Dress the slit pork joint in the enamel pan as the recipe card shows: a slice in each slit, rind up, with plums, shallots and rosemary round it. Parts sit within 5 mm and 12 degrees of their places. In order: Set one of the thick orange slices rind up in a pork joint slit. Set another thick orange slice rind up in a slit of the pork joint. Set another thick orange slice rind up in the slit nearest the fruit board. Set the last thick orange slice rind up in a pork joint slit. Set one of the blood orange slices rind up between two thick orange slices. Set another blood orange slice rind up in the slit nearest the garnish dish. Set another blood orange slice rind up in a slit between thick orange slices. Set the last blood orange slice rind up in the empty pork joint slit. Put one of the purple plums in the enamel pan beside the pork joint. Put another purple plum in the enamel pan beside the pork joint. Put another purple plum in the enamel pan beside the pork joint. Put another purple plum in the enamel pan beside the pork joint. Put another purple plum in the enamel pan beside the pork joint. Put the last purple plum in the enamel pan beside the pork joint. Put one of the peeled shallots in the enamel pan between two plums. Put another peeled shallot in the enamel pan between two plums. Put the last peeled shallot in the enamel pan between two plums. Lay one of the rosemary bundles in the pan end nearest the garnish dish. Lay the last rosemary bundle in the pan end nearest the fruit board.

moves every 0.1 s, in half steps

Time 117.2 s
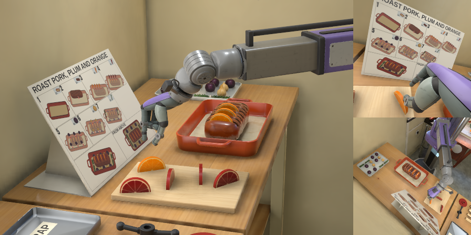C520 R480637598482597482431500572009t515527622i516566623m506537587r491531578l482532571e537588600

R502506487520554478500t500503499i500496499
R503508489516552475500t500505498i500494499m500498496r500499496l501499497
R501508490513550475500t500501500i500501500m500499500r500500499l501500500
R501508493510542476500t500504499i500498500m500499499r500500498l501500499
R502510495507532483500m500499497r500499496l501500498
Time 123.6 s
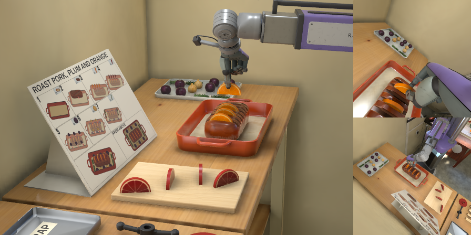C520 R538625680500600499532501595000t515539621i517558621m507533573r492529566l483531559e557576650

R522522532
R511520517
R504512507
R502504504501502502500
hold
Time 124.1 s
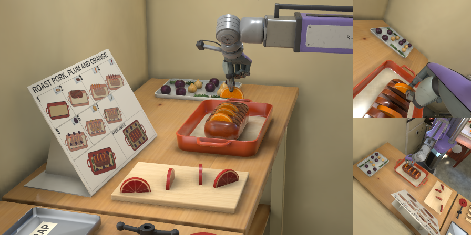C520 R540629684500600500533500594000t515539621i517558621m507533573r492529566l483531559e560579653

hold
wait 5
R500504500497500499500
R500510500495502498500
R501518502
R501526502
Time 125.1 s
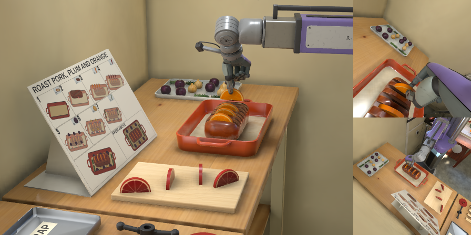C520 R540631683501600498534502594000t515539621i517558621m507533573r492529566l483531559e559581654

R503530501
R503528501
R503522501
R501514502
R503506501
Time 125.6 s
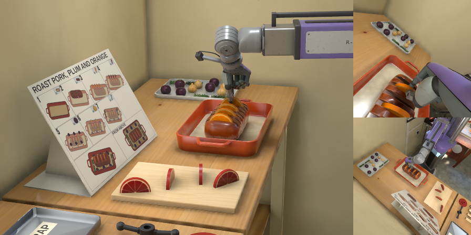C520 R540638683501600498534502594000t515539621i517558621m507533573r492529566l483531559e559586654

R503502501
hold
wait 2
Rt500504499i500497499r500500499
R503500501t501500500i500499500r500499500l501500500
Rt500499500i500501500r499500500l499500500
